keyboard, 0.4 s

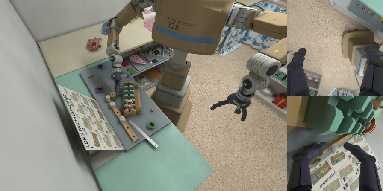R -167 807 623, 7 65 -76, 46 -70 -55, 34, tips 0 -24 146, 0 27 147. L 430 666 395, 0 100 0, -90 0 44, 126, tips 0 75 146, 0 -74 147. Base. Camera 1675, 0 80 61, 100 0 0

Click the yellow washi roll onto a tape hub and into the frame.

R> d4 r24 e1 l2 z30 thumb 0 -18 -2 index 0 11 0 L> a2 s1
